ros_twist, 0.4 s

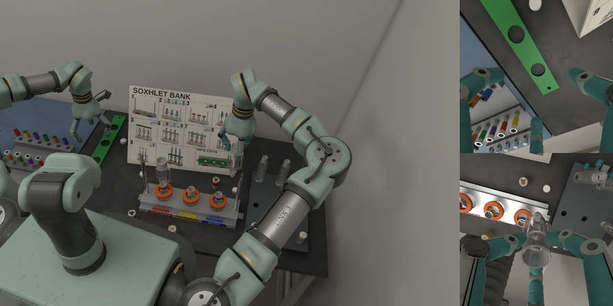R 526 -126 285, 0 0 -100, -9 -100 0, 28, tips 0 -22 146, 19 11 146, -19 10 146. L 526 402 148, 0 0 -100, 19 -98 0, 87, tips 0 52 146, 45 -26 146, -45 -26 146. Base. Camera -136 -253 1008, 66 14 -74, 32 -94 10

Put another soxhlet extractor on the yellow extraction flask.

right_twist: {linear: {x: -0.108, y: 0.184, z: -0.036}, angular: {x: 0.00, y: 0.00, z: 0.00}}
right_gripper: {position: 0.013}
right_thumb: {thumb_x: 0.000, thumb_y: 0.000, thumb_z: 0.000}
right_index: {index_x: 0.000, index_y: 0.000, index_z: 0.000}
right_middle: {middle_x: 0.000, middle_y: 0.000, middle_z: 0.000}
left_twist: {linear: {x: 0.000, y: 0.000, z: 0.000}, angular: {x: 0.00, y: 0.00, z: 0.00}}
left_gripper: {position: 0.088}
left_thumb: {thumb_x: 0.000, thumb_y: 0.000, thumb_z: 0.000}
left_index: {index_x: 0.000, index_y: 0.000, index_z: 0.000}
left_middle: {middle_x: 0.000, middle_y: 0.000, middle_z: 0.000}
cmd_vel: {linear: {x: 0.000, y: 0.000}, angular: {z: 0.000}}
